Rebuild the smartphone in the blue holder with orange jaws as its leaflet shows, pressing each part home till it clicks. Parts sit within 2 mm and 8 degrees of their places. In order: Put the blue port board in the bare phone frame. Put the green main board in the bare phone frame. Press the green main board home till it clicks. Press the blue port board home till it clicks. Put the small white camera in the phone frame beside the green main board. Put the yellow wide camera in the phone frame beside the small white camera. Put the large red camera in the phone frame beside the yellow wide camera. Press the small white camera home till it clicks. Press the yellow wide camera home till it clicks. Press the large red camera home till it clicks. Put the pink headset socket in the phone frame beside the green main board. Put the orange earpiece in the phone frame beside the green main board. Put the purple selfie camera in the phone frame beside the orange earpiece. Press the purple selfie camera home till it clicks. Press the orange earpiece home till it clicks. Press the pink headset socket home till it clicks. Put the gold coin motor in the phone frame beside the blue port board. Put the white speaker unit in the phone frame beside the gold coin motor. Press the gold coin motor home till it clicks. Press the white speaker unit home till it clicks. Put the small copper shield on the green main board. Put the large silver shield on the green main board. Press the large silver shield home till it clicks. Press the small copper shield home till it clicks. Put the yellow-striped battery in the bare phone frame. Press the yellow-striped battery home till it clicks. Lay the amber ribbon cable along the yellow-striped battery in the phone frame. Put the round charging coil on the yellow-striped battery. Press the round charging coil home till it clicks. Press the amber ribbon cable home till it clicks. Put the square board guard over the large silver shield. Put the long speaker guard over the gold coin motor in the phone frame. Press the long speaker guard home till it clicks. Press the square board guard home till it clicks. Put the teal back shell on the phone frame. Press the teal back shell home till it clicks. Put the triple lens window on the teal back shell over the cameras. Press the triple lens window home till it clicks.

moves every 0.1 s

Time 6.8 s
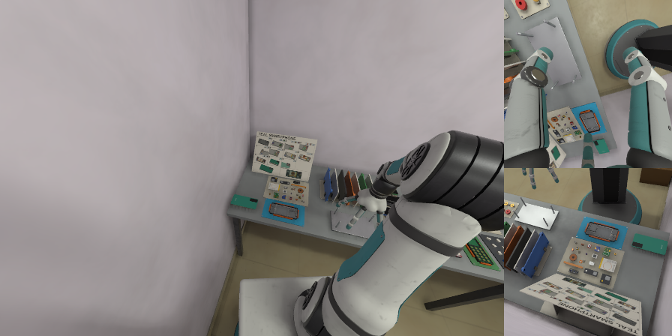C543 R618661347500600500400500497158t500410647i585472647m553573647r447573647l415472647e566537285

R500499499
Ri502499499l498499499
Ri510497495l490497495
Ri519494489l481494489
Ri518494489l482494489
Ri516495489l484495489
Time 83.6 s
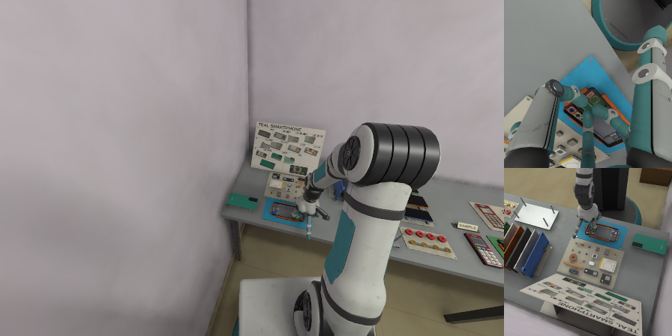C543 R564686361500600501407500537013t500486632i608465633m508511633r492512633l387463629e553541301

R506496522500531500500
R507499526500538501500
R508500530500544501500
R508499532500548500500
R508499532500548500500
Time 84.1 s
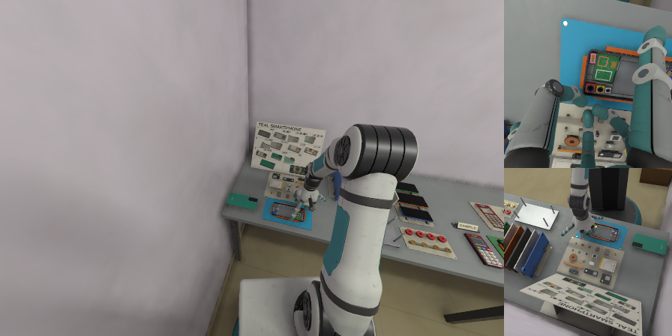C543 R568685377500600500458500591013t500486632i608465633m508511633r492512633l387463629e555546308

R508499531500547500500
R507499528501542500500
R506499524501536500500
R504499516500526500500
R503500509500516500500
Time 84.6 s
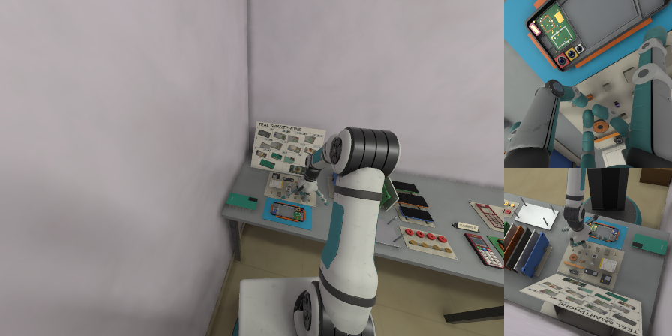C543 R571685389500600500521500598013t500486632i608465633m508511633r492512633l387463629e556553316

R502499504501508500500
R501499502501504500500
hold
hold
hold
R500507499
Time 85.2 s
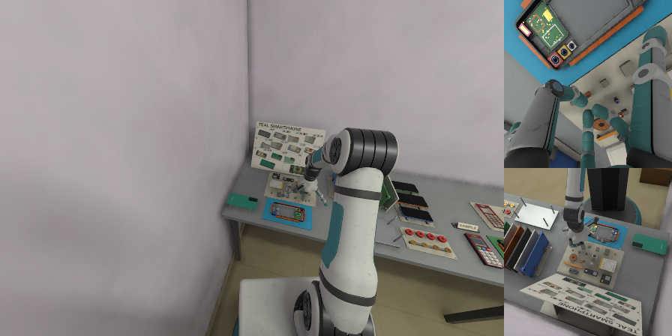C543 R571685390500600500527500596013t500486632i608465633m508511633r492512633l387463629e557553317

R500514499
R501514499
R501508499
R500504498
R500501499
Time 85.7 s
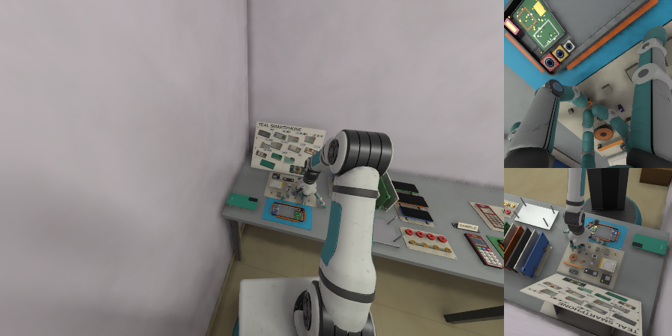C543 R571691390500600500527500596013t500486632i608465633m508511633r492512633l387463629e557556319

R500500499
Rt500502500i504499496m499499500r501498500
Rt500505500m497496500r503495500
hold
Rt500505500m497496500r503495500
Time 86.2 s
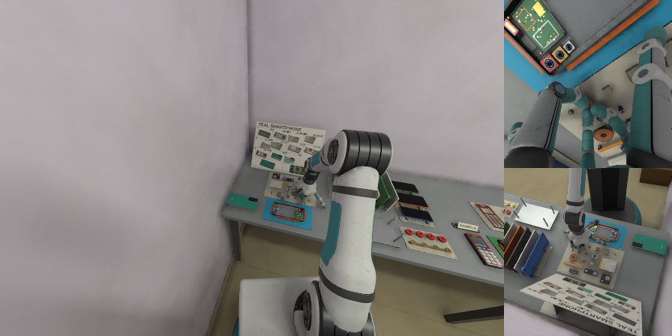C543 R571691390500600500527500596007t500489633i608465633m507509634r493509634l387463629e557556320

Rt500501499m499499498r501499498
Rt500502498i503499498m498498497r502498497l503501503
Ri501499499l505502505
R501498500t500501499l506502505
R501496499i499500501
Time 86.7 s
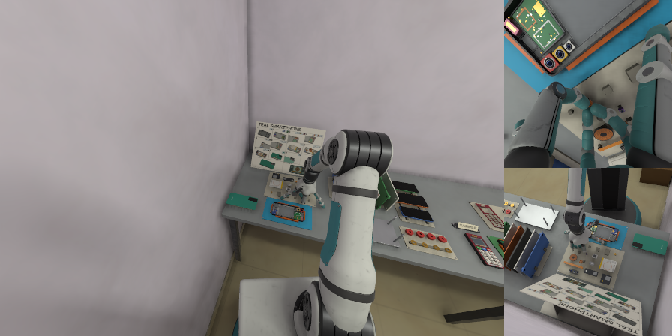C543 R571691390500600500527500596006t500489633i609464632m507509633r493509634l391465633e557556320

R500494499
R500494499i498501501l503501502
R500495499
hold
Ri497501503
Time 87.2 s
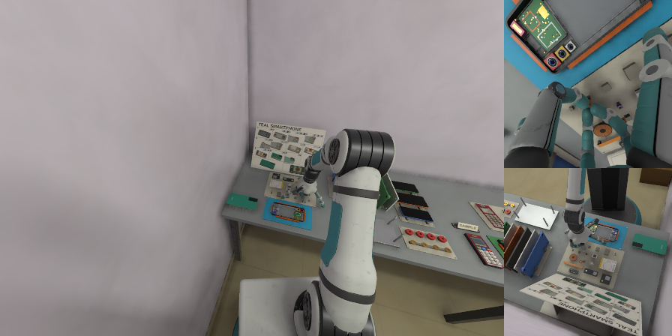C543 R571689390500600500527500596006t500489633i607465634m507509633r493509633l396466636e557555318

hold
hold
R500497499500502500500i501500499
R500495497500505500500
R499495491500513500500
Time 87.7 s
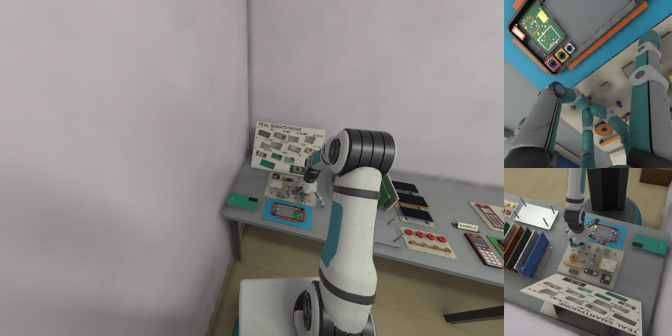C543 R571688390500600500530500595006t500489633i604466637m507509633r493509633l396466636e557554318

R498497485500523500500
R496498479500533500500
R495499474500541500500
R495499471500547500500
R494499469500550501500
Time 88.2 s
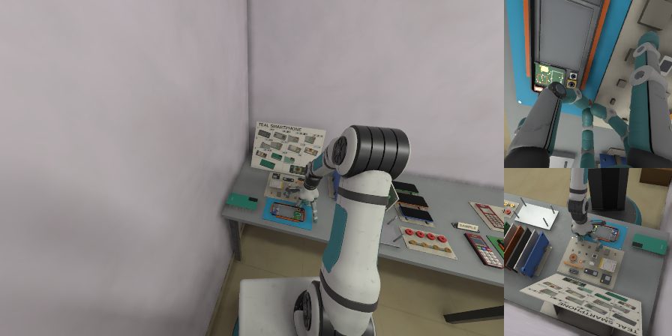C543 R568688377500600500586500551006t500489633i604467637m507509633r493509633l396466636e556549312

R494499469500549501500
R495499471500547500500
R496500474500541500500
R496500479500533500500
R498501486500522500500
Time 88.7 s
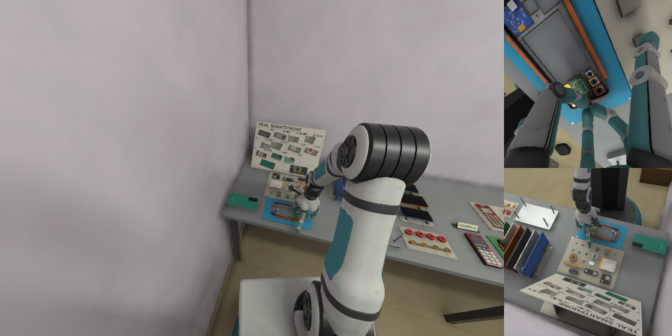C543 R566688364500600501598500480006t500489633i604467637m507509633r493509633l396466636e554544304

R499502493500512500500
R500505496499505500500
R500506498
R500505499
R501503499
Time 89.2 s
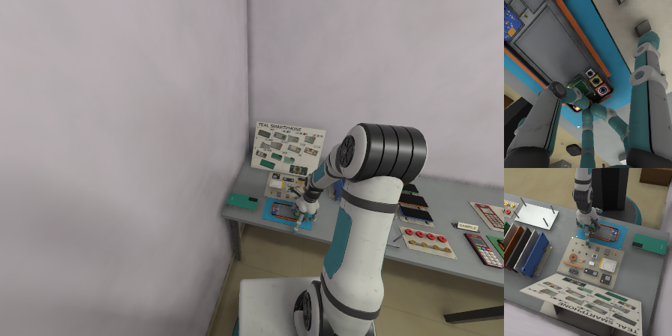C543 R565690363500600500596500473006t500489633i604467637m507509633r493509633l396466636e554544305

R501502499
Rm497499499r503499498
hold
hold
Rt500501499i502499498m499500499r501499499
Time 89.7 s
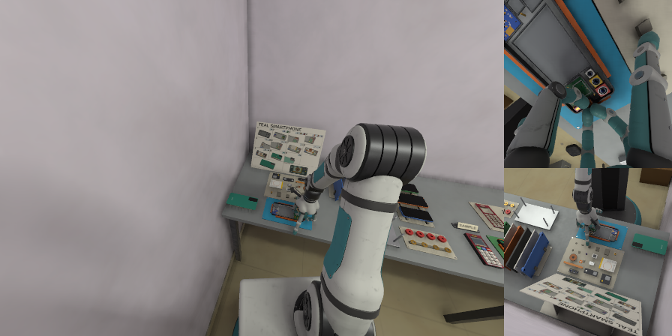C543 R566691363500600500596500473006t500489633i604467637m507509633r493509633l396466636e554544306

Rt500500499i501500500m501500500r500499500
Rt500499500r499500500
Ri501500499m501501500r499501500
Rt500498500m501502500r499502500
Rt500498500r499502500
Rt500498500m502503500r498503500
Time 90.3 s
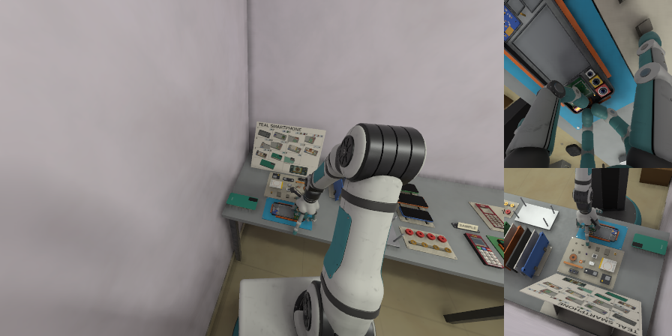C543 R566691363500600500596500473009t500487632i604467637m508510633r492510633l396466636e554545306

hold
R500497499t500499500
R500494499i503499498m500500501r500501500l496499497
R500490501501498500500i506498495m499500500l494498496
R501488505501494500500i506498494r501500500l493498495
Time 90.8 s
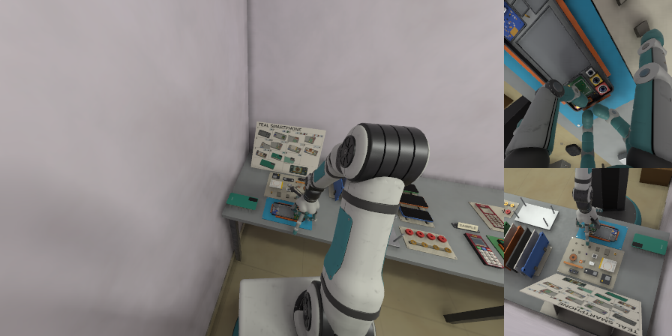C543 R565689363500600500597500474014t500486633i607466634m509512633r491512633l393465634e554544304

R500490513500486500500i505498496l495498496
R500495523499474500500
R500498533500462500500
R500499541500454501500i503499497l499500499
R499499544500449500500
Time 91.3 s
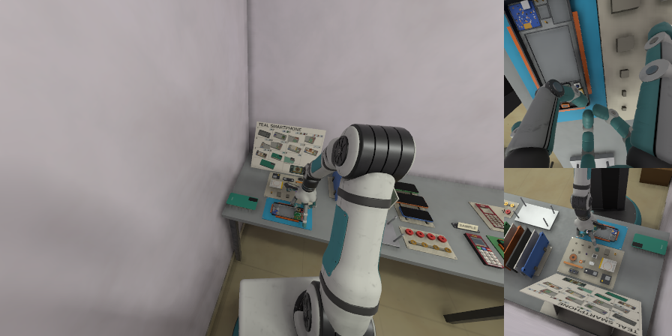C543 R565686377500600500596500528013t500486633i612464630m509512633r491512633l388464630e554548310

R499499546501446500500
R499499544501448500500l498499498
R500499541500453500500
R500499532500463500500l498499498
R500499521501475500500
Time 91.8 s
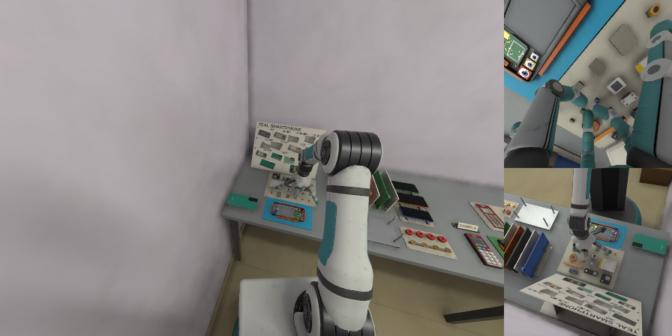C543 R565686398500600500545500589013t500486633i613463629m509512633r491512633l387463629e554558322

R500499511501486500500
R500499505501493500500
R500499502500496500500
hold
hold
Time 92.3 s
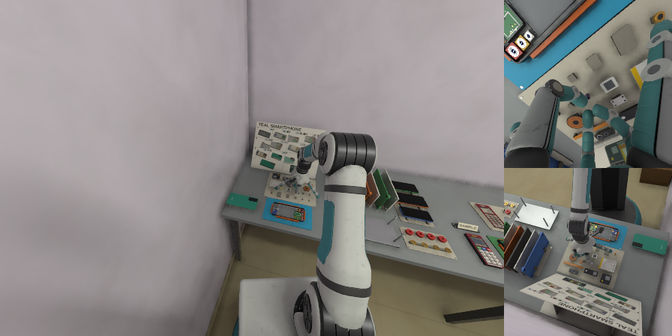C543 R565686403500600500526500597013t500486633i613463629m509512633r491512633l387463629e554560324

hold
R501506499501501500500
R501511499
R501511499
R501507499
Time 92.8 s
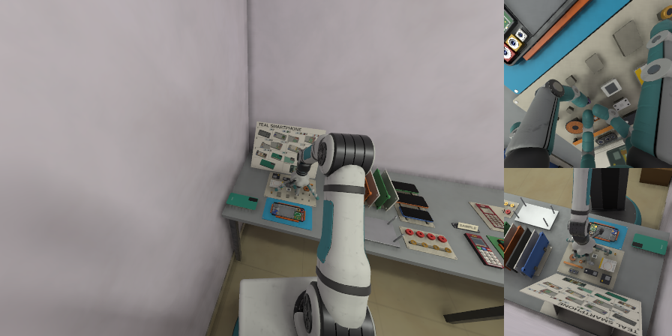C543 R565690403500600500527499596013t500486633i613463629m509512633r491512633l387463629e554561325

R500504499
R500501499
R500500499
Rt500502500m499499500r501499500
Rt500505500m497496500r503496500
Rt500505500
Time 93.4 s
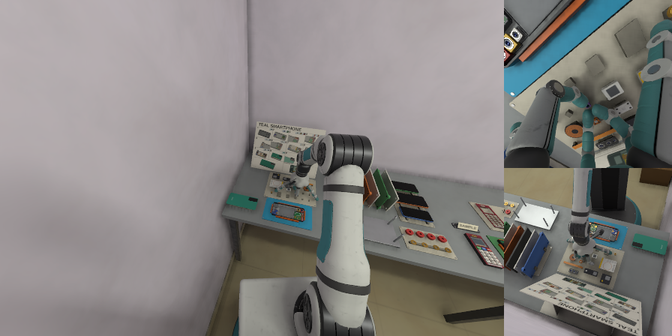C543 R565691403500600501527499596012t500487633i613463629m508512633r492512633l387463629e554562326

Rt500505500m497496500r503496500
Rt500505500m496496500r503496500
Rt500501499m499499499r501499499
Rt500501498i498501502m498499498r502498498l502500501
R501499499i496501504l503501503
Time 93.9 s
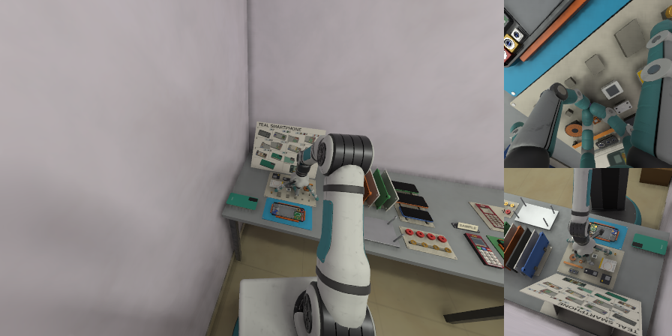C543 R565691403500600501527499596004t500491633i613464629m507508633r493508633l388463630e554562326

R501497499i495502505r502499498
R500495499i496501503l505502504
R500493499i499500501l502501502
R500494499l501500501
Rl502501501
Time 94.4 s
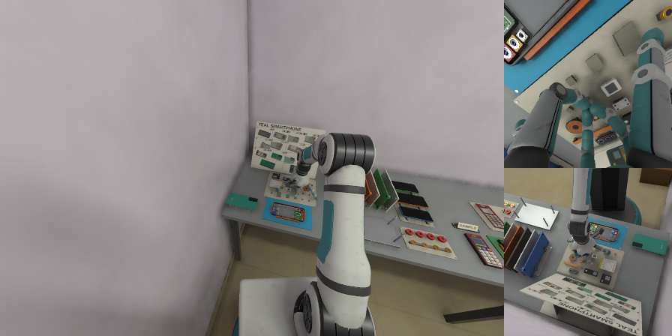C543 R565689403500600501527499596004t500491633i607465634m507508633r493508633l391465633e554561325

Rl501500500
R501499499
Rl501500501
hold
hold
